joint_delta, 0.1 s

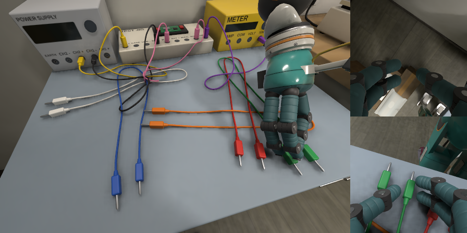R joints 92 55 -124 101 -44 68 105, 231 -233 23, -74 8 -66, -18 93 31, 19, tips 0 -19 145, 12 17 146, -12 17 146. L joints 111 88 -104 108 -92 83 -18, 449 424 239, 13 31 -94, 53 -82 -20, 18, tips 0 18 146, 12 -18 147, -12 -17 147. Torso joints 486. Base. Head -15 52. Camera 181 -19 235, 59 -15 -79, -25 -97 0

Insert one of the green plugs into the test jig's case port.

R494496500494498497497499i500500500m500500500 L500500500500500500500499t500500500i500499500m500500500 B500500500 E501500
